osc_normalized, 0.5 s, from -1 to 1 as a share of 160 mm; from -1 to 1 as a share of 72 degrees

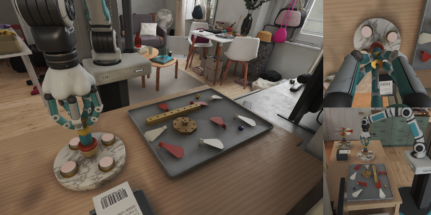R 562 -234 153, -1 0 -100, 90 44 0, 21, tips 0 -19 146, 17 -10 146, 11 15 146, -14 11 145, -18 -3 145. Base. Camera 959 -258 431, -68 47 -56, 55 83 3

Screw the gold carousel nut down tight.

[-0.004, -0.001, -0.001, -0.002, 0.002, -0.003, 0.70, 0.000, -0.074, 0.036, 0.086, -0.085, 0.051, 0.083, 0.067, 0.054, -0.046, 0.108, 0.065, -0.115, -0.022, 0.066, 0.000, 0.000, 0.000]
